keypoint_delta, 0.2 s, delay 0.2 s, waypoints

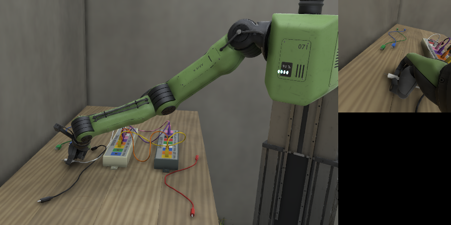R -345 540 1167, -39 92 2, 9 1 100, 1, tips 18 34 106, 18 57 108, 7 43 65, -10 41 57. Base. Camera 543, 1 27 96, 100 -4 0

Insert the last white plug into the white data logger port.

R501475500500501505499500496t500502499i500498499m500501498r500500500 B500500500
